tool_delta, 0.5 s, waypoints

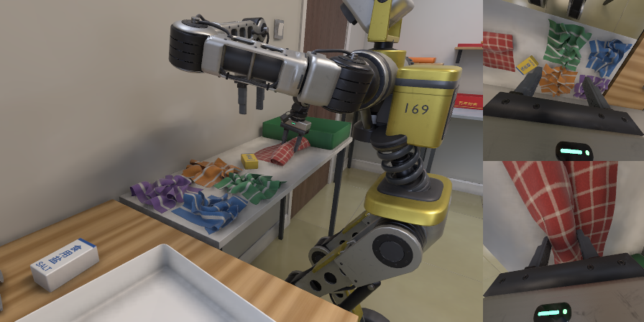R 206 378 1184, -16 98 12, -80 -20 56, 49. L 31 161 868, 0 100 0, -58 0 -82, 79. Base. Camera 413, 0 35 94, 100 -1 0

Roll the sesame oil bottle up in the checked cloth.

R502505498538500501495 L500500500 B500500500
